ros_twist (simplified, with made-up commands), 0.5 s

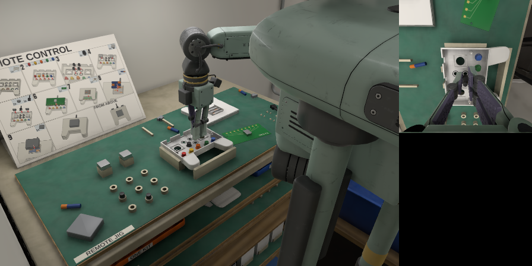R 572 36 78, 0 0 -100, -99 -15 0, 11. Base. Camera -83 432 551, 72 -44 -53, -53 -85 -1

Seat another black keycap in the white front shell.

twist: {linear: {x: 0.000, y: 0.000, z: -0.005}, angular: {x: 0.00, y: 0.00, z: 0.00}}
gripper: {position: 0.008}
cmd_vel: {linear: {x: 0.000, y: 0.000}, angular: {z: 0.000}}
